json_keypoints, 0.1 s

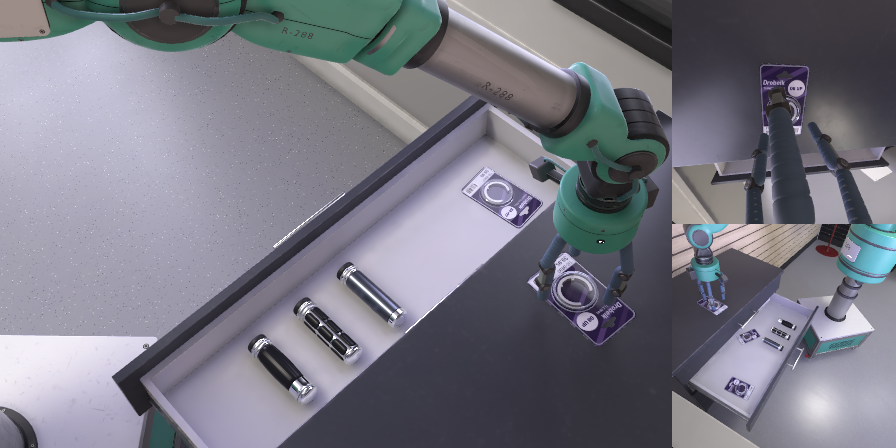R 951 145 286, 0 0 -100, -8 -100 0, 82. Camera 726 -460 1307, -8 56 -82, 100 5 -7
{"arm": {"points": [951.2, 145.1, 406.2, 955.6, 195.8, 286.1, 947.0, 94.0, 286.3]}}

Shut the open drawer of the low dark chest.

{"arm": {"points": [933.7, 158.0, 429.7, 941.7, 202.1, 308.8, 932.9, 108.4, 310.7]}}
